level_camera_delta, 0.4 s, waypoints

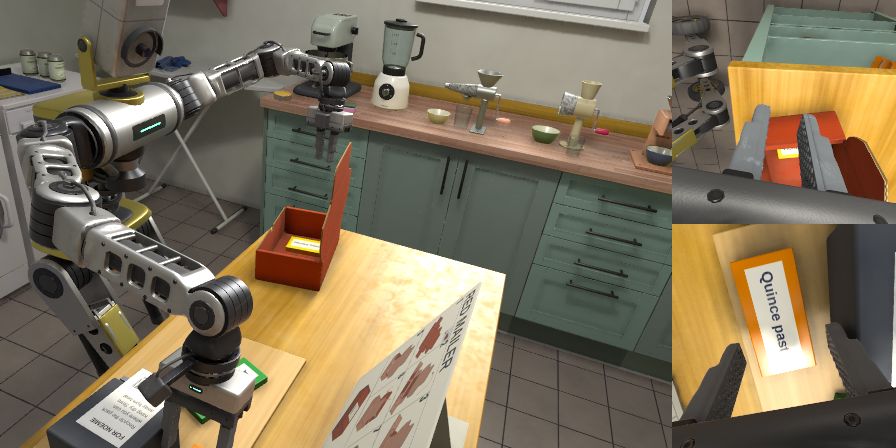R -126 581 445, -13 97 -18, -94 -5 35, 65. L 17 468 1260, -3 99 -14, 86 -4 -51, 24. Base. Camera 648, 5 47 88, 99 -10 0

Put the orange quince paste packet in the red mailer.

R503502494496501496500 L501499499500500500500 B500500500
